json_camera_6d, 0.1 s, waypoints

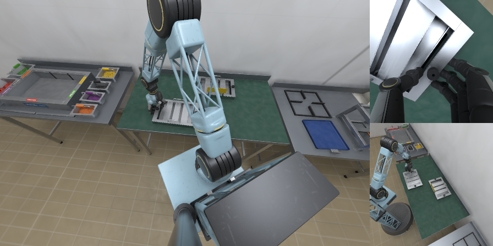R -220 -120 994, -1 52 86, -91 34 -22, 34, tips 0 -31 176, 30 45 182, 0 26 179, -30 9 174. Base. Camera 836, 0 -51 -86
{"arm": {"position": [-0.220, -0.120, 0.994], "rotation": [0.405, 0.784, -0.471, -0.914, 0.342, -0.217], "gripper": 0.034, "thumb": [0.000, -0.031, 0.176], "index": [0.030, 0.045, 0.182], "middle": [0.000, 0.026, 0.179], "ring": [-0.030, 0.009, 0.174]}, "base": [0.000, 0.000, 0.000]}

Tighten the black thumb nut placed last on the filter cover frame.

{"arm": {"position": [-0.220, -0.121, 0.996], "rotation": [0.433, 0.771, -0.467, -0.901, 0.371, -0.223], "gripper": 0.020, "thumb": [0.000, -0.022, 0.173], "index": [0.030, 0.034, 0.180], "middle": [0.000, 0.021, 0.178], "ring": [-0.030, 0.008, 0.174]}, "base": [0.000, 0.000, 0.000]}
